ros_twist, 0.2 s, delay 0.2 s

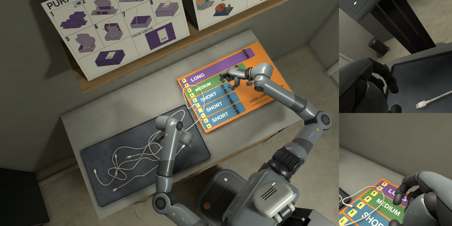R 488 -423 178, 10 49 -87, 98 -19 0, 13, tips 17 26 108, 26 67 109, 6 44 75, -13 40 67. L 492 -62 84, 3 -10 -99, 99 16 1, 9, tips 18 -29 107, 26 -64 109, 6 -43 74, -13 -40 66. Base. Camera 327 151 1508, 22 -19 -96, -78 -62 -5

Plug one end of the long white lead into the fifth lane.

right_twist: {linear: {x: 0.000, y: 0.000, z: 0.000}, angular: {x: 0.00, y: 0.00, z: 0.00}}
right_gripper: {position: 0.013}
right_thumb: {thumb_x: 0.000, thumb_y: 0.000, thumb_z: 0.000}
right_index: {index_x: 0.000, index_y: 0.000, index_z: 0.000}
right_middle: {middle_x: 0.000, middle_y: 0.000, middle_z: 0.000}
right_ring: {ring_x: 0.000, ring_y: 0.000, ring_z: 0.000}
left_twist: {linear: {x: -0.004, y: 0.000, z: -0.075}, angular: {x: 0.00, y: 0.00, z: -0.02}}
left_gripper: {position: 0.008}
left_thumb: {thumb_x: 0.000, thumb_y: 0.000, thumb_z: 0.000}
left_index: {index_x: 0.000, index_y: 0.000, index_z: 0.000}
left_middle: {middle_x: 0.000, middle_y: 0.000, middle_z: 0.000}
left_ring: {ring_x: 0.000, ring_y: 0.000, ring_z: 0.000}
cmd_vel: {linear: {x: 0.000, y: 0.000}, angular: {z: 0.00}}
